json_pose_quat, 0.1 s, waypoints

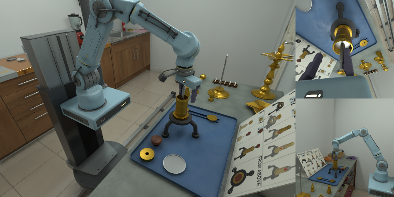R 583 69 210, 0 1 -100, -89 46 1, 59. Base. Camera 786 -509 552, -46 71 -52, 85 53 -3
{"arm": {"position": [0.583, 0.069, 0.210], "rotation": [0.002, -0.522, 0.853, 0.005], "gripper": 0.059}, "base": [0.000, 0.000, 0.000]}

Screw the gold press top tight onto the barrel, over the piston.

{"arm": {"position": [0.584, 0.069, 0.210], "rotation": [0.001, -0.522, 0.853, 0.006], "gripper": 0.069}}
